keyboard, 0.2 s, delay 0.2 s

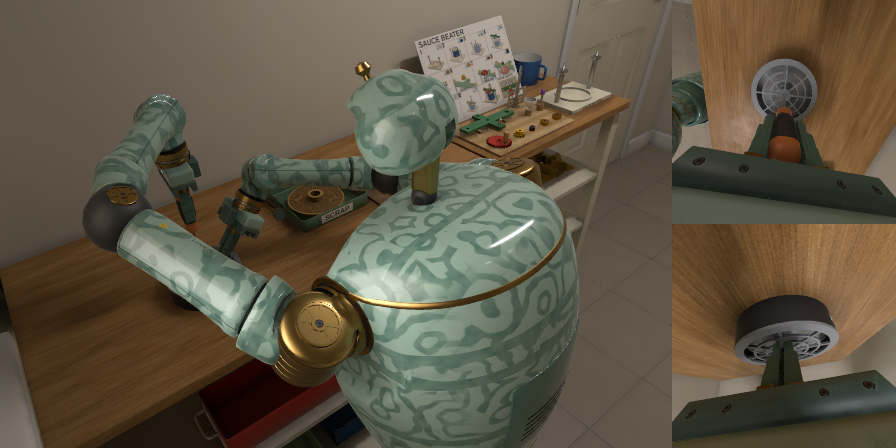R -302 735 899, -51 77 -39, 61 1 -79, 3. L -343 592 867, 1 100 0, -51 0 86, 29. Base. Camera 797, -3 59 80, 100 6 0

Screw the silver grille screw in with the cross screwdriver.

R> x3 L> w1 k1 q26 x29
